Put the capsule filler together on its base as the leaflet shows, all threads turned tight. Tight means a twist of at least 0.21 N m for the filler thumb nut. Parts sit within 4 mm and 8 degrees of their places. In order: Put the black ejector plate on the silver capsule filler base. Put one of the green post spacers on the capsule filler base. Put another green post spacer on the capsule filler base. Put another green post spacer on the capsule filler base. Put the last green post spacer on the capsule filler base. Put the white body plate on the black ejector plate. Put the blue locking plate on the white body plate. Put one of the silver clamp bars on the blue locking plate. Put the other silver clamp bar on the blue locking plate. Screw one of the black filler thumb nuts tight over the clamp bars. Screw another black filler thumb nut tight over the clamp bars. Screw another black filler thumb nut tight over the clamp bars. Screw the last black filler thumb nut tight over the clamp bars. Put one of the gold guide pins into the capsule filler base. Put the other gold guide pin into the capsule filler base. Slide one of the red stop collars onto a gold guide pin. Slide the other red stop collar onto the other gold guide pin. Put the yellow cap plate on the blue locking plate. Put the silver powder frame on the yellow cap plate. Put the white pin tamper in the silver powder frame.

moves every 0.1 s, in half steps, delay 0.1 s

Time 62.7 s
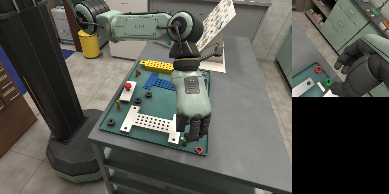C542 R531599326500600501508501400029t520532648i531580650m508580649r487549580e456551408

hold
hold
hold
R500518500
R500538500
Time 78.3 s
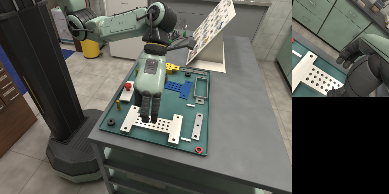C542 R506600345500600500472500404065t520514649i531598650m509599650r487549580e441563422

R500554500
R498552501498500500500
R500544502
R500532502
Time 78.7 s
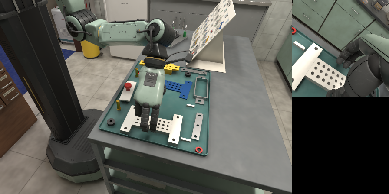C542 R506611345500600500472500404065t520514649i531598650m509599650r487549580e440564423

R500522500
R500512500
hold
hold
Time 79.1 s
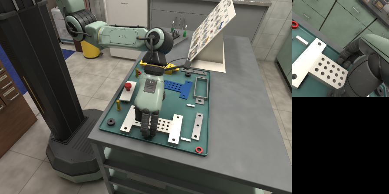C542 R506616345500600500472500404065t519514649i531598650m509599650r487549580e439565423

Rt500505500i500497500m500497500
Rt500507500i500495500m500495500
hold
Ri500495500m500495500
Rt500504500i500495500m500495500
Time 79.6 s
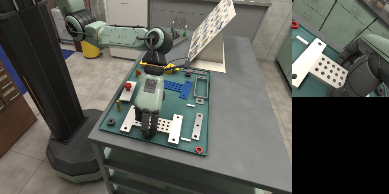C542 R506616345500600500472500404058t519517649i531594650m509594650r487549580e439565424

Rt500504500i500494500m500495500
Rt500504500i500494500m499500500
Rt500505500i500499500
Rt501507499i499497499m500497499r500500499
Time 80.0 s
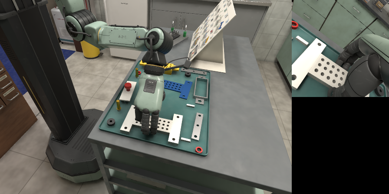C542 R506616345500600500472500404052t519519649i531589650m508591650r487549580e439565423

Rt501515497i499493498m500492498r500500496
Rt502520496i499489498m500490498
Rr500500496
R498496500t501520496i499489498m500491498r500500497
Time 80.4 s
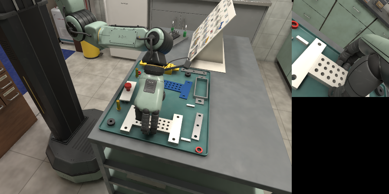C542 R506616345500600500472500404049t519521648i531589650m508589649r487549576e439565424

R500484502r500500497
R502466509500498500500t501520497r500500497
R505450522500494500500r500501497
R508444543500492500500
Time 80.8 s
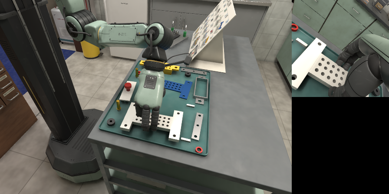C542 R507612347500600500473500404049t519521648i531589650m508589650r487549572e439565424

R513446565500488500500r500501497
R519452583500484502500
R521458592500482502500
R522464598502482500500r500501498
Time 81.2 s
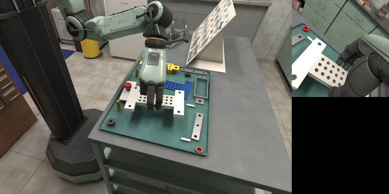C542 R510601362500600499483499402049t519521649i531589650m508589650r487550569e437567429

R521472602502482500500
R523476602502480500500
R522480604502480500500
R522482604502480500500
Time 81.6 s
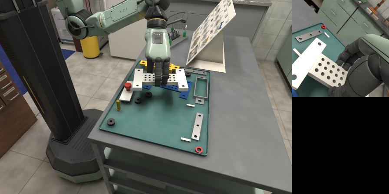C542 R515595384500600499497499400049t519521649i531589650m508589650r487551567e434568437

R522482604502480500500
R522482604502480500500
R522484604502480500500
R524484605502480500500
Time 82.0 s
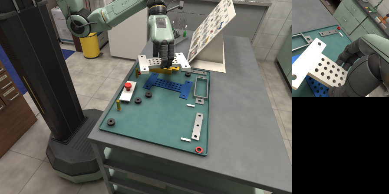C542 R519591407500600498512498401049t519521649i531589650m508589650r487551567e433569443

R524486605504480501500
R524488605504480501500
R522488604502480500500
R522490604502480499500
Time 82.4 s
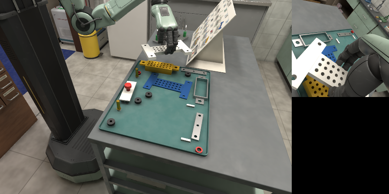C542 R524588429500600499527499404049t519521649i531589650m508589650r487551567e435569449

R524490607502480499500
R524492607502480500500
R524492605502480500500
R524494605502480500500
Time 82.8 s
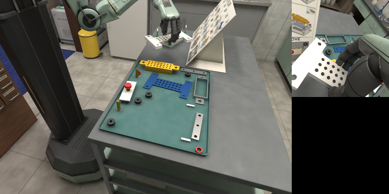C542 R529587453500600499541499409049t519521649i531589650m508589650r487551567e438567455

R522496604502480500500
R522498604502480499500
R522500604502480499500
R522504604502480500500
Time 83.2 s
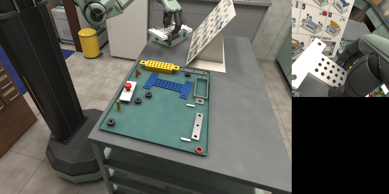C542 R534586475500600499554499416049t519521649i531589650m508589650r487551567e443564464

R522506604502480500500
R523508602502480500500
R521508602502480499500
R519508593502482499500
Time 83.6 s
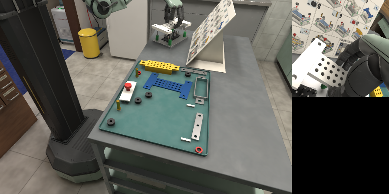C542 R539588498500600499566499425049t519521649i531589650m508589650r487551567e448560473

R516508578502486499500
R513512557502488499500
R508518535
R504514515502496500500
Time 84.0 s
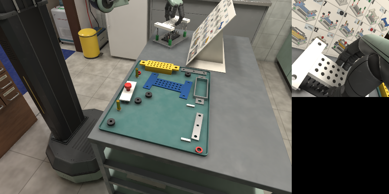C542 R542591514500600499573499432049t519521649i531588650m508589650r487551567e451556481

R501506504
hold
hold
hold
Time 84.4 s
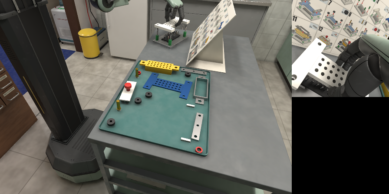C542 R543593515500600500574500433049t519521649i531589650m508589650r487551567e451555481

R500498500
hold
R500500498500502500500
R500504498498502501500
R500506498
R500506500
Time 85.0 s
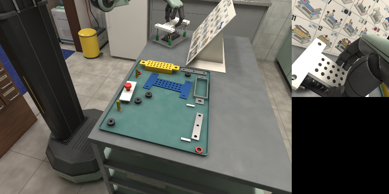C542 R543594515499600499574500432049t519521649i531589650m508589650r487551567e451555481

R500506500t503520496i499490498m499490497r500501500
R500506500
R500508500
R500506500
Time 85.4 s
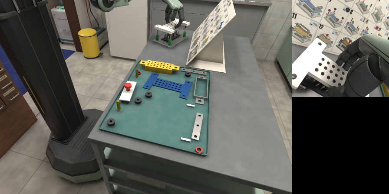C542 R543596515499600499574500432049t520521649i531589650m508589649r487552567e451555481

R500504500
hold
hold
hold
R500510500
